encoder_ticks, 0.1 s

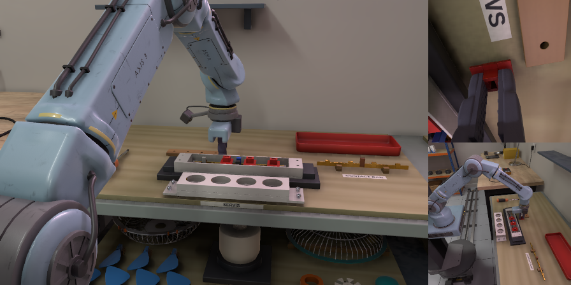R joints 9 48 -2 78 -16 63 62, 662 -109 31, 0 0 -100, 100 0 0, 11. Torso joints 430. Base. Camera -241 -236 367, 94 15 -32, 16 -99 -1
2153,2596,2028,2936,1871,2766,2749,11,430,0,0,2048

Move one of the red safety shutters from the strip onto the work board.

2153,2597,2027,2939,1872,2762,2750,0,430,0,0,2048
